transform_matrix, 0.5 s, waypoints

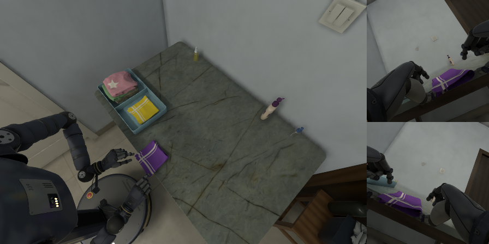R 383 -98 34, 79 32 -53, 54 4 84, 25, tips 15 19 124, 15 75 126, 6 44 74, -10 40 66, -21 39 59. L 374 43 30, 82 -23 -53, -55 -3 -83, 25, tips 15 -19 124, 15 -74 125, 6 -44 74, -10 -40 66, -21 -39 59. Base. Camera 473 -303 876, 26 36 -90, 79 -62 -2
right matrix: -0.290 0.545 0.787 0.383 0.945 0.036 0.324 -0.098 0.148 0.838 -0.525 0.034; gripper: 0.025; thumb: 0.015 0.019 0.124; index: 0.015 0.075 0.126; middle: 0.006 0.044 0.074; ring: -0.010 0.040 0.066; little: -0.021 0.039 0.059
left matrix: -0.175 -0.551 0.816 0.374 -0.973 -0.028 -0.228 0.043 0.149 -0.834 -0.531 0.030; gripper: 0.025; thumb: 0.015 -0.019 0.124; index: 0.015 -0.074 0.125; middle: 0.006 -0.044 0.074; ring: -0.010 -0.040 0.066; little: -0.021 -0.039 0.059
base: 0.000 0.000 0.000

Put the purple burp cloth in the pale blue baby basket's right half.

right matrix: -0.403 0.374 0.835 0.374 0.903 0.015 0.429 -0.081 0.147 0.927 -0.344 0.002; thumb: 0.015 0.019 0.125; index: 0.015 0.074 0.126; ring: -0.010 0.041 0.065
left matrix: -0.314 -0.382 0.869 0.367 -0.938 -0.018 -0.346 0.025 0.148 -0.924 -0.352 -0.002; thumb: 0.015 -0.020 0.124
